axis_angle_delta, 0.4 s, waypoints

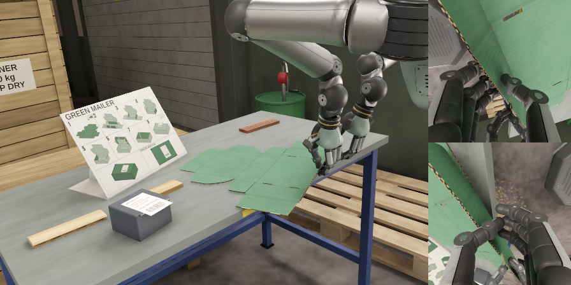R 417 -83 51, 34 20 -92, -94 -3 -35, 0, tips 0 -1 140, 23 3 143, 0 11 146, -23 3 143. L 392 51 59, 24 -12 -96, 96 -10 25, 0, tips 0 10 144, 23 -18 145, 0 -6 148, -23 3 144. Base. Camera -277 969 541, 75 -58 -33, -63 -77 -8

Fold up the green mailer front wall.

right position: 0.0 0.0 3.5; rotation: 0.74 0.66 0.15 0.8; gripper: 3.4; thumb: 0.0 -2.7 0.4; index: 0.0 2.3 0.4; middle: 0.0 1.5 0.1; ring: 0.0 2.3 0.4
left position: -0.1 -0.1 0.1; rotation: 0.20 -0.10 -0.97 0.3; gripper: 0.0; thumb: 0.0 -1.7 -0.9; index: 0.0 0.9 -0.3; middle: 0.0 1.8 -0.9; ring: 0.0 0.4 -0.2
base: 0.0 -0.1 0.0
